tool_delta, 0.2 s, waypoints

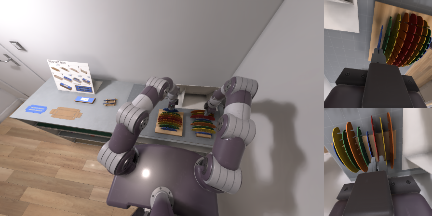R 359 759 440, -1 100 -1, 15 1 99, 10. L 75 759 491, -2 100 0, -15 0 -99, 1. Base. Camera 873, 0 84 55, 100 0 0

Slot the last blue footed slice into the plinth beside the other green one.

R501500500499500500500 L504500517501501500499 B500500500
